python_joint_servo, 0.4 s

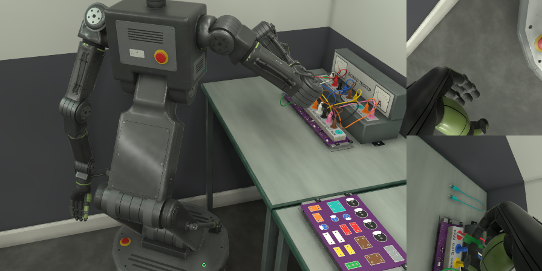R joints 11 56 -14 137 23 -97 23, 389 -347 954, 2 -44 -90, 100 9 -2, 1, tips 18 35 106, 19 56 108, 6 45 63, -10 43 56, -22 42 51. L joints -33 11 -1 43 10 -29 37, -161 304 439, -69 -32 -65, -40 -58 71, 36, tips 15 -21 124, 21 -72 126, 4 -73 125, -12 -73 122, -27 -75 109. Torso joints 447. Base. Camera -1161 -594 1668, 78 29 -55, 35 -94 -1
right.servo_j([0.186, 0.974, -0.242, 2.397, 0.405, -1.701, 0.409])
right.gripper.move(0.001)
right.move_thumb(0.018, 0.035, 0.106)
right.move_index(0.019, 0.056, 0.108)
right.move_middle(0.006, 0.045, 0.063)
right.move_ring(-0.010, 0.043, 0.056)
right.move_little(-0.022, 0.042, 0.051)
left.servo_j([-0.575, 0.189, -0.025, 0.756, 0.166, -0.500, 0.650])
left.gripper.move(0.036)
left.move_thumb(0.015, -0.021, 0.124)
left.move_index(0.021, -0.072, 0.126)
left.move_middle(0.004, -0.073, 0.125)
left.move_ring(-0.012, -0.073, 0.122)
left.move_little(-0.027, -0.075, 0.109)
torso.move(0.447)
base.move(0.000, 0.000, 0.000)

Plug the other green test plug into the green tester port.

right.servo_j([0.349, 0.998, -0.411, 2.204, 0.190, -1.661, 0.232])
right.gripper.move(0.000)
right.move_thumb(0.019, 0.043, 0.102)
right.move_index(0.020, 0.047, 0.102)
right.move_little(-0.021, 0.041, 0.052)
left.gripper.move(0.037)
left.move_thumb(0.015, -0.021, 0.125)
left.move_little(-0.027, -0.076, 0.110)
